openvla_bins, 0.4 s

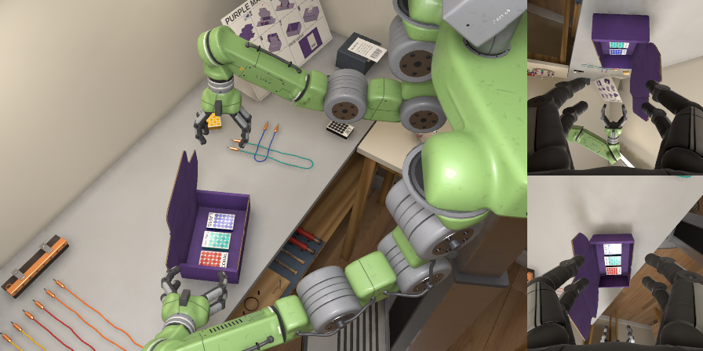R -100 -97 1287, -1 72 69, 99 9 -7, 81, tips 19 -49 147, 18 48 146, -18 48 147, -18 -48 147. L -141 228 1114, 10 -38 92, -99 -9 8, 80, tips 18 48 146, 18 -48 146, -18 -48 146, -18 48 147. Base. Camera 2043, 0 -58 -81

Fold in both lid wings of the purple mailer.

106 128 134 128 129 129 142 128 132 128 128 123 128 128 125 128 128 133 128 106 130 136 128 129 129 138 128 123 128 128 134 128 128 133 128 128 123 128 128 128 128
